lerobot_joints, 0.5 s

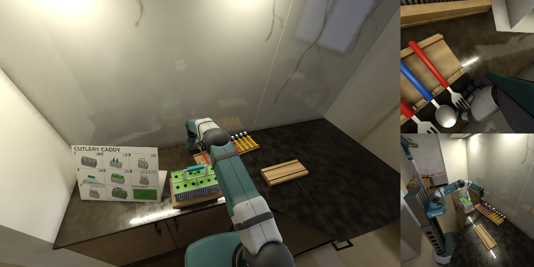R joints -13 70 55 46 -104, 729 116 28, 40 -51 -76, -25 74 -62, 26, tips 15 26 125, 24 67 125, 6 67 126. Torso joints 694. Base. Camera 22 165 820, 72 -7 -69, -10 -100 0
{"j1.pos": -12.9, "j2.pos": 69.7, "j3.pos": 54.6, "j4.pos": 45.8, "j5.pos": -103.5, "grip.pos": 28, "thumb_x.pos": 15.0, "thumb_y.pos": 25.9, "thumb_z.pos": 124.5, "index_x.pos": 24.0, "index_y.pos": 67.3, "index_z.pos": 125.3, "middle_x.pos": 6.0, "middle_y.pos": 67.5, "middle_z.pos": 125.7, "t1.pos": 694.0, "forward.pos": 0.0, "left.pos": 0.0, "turn_left.pos": 0.0}

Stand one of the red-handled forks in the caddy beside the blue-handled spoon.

{"j1.pos": -12.3, "j2.pos": 70.1, "j3.pos": 53.9, "j4.pos": 46.1, "j5.pos": -103.6, "grip.pos": 15, "thumb_x.pos": 15.1, "thumb_y.pos": 32.6, "thumb_z.pos": 123.6, "index_x.pos": 24.0, "index_y.pos": 62.3, "index_z.pos": 125.3, "middle_x.pos": 6.0, "middle_y.pos": 61.5, "middle_z.pos": 125.7, "t1.pos": 694.0, "forward.pos": 0.0, "left.pos": 0.0, "turn_left.pos": 0.0}
